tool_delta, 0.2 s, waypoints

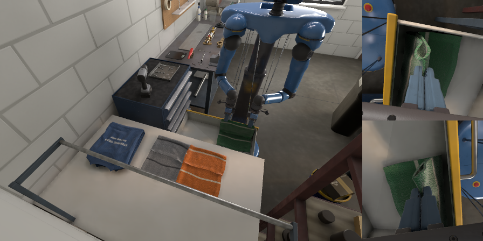R 344 1056 978, -8 98 -20, 35 22 91, 6. L 518 1055 911, -7 98 -20, -35 -22 -91, 5. Base. Camera 1902, -1 74 68, 100 2 0

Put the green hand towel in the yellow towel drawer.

R499496516498500499501 L501503517502499500499 B500500500
